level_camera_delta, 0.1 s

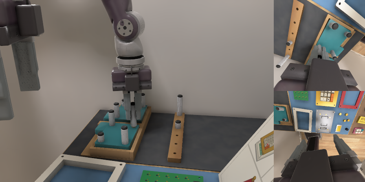R -167 116 326, 0 100 0, 5 0 -100, 94. L -19 281 612, 0 100 0, -100 0 -5, 15. Camera 1203, -1 34 94, 100 3 0

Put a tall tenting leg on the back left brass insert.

R500500500 L499502500500557499485
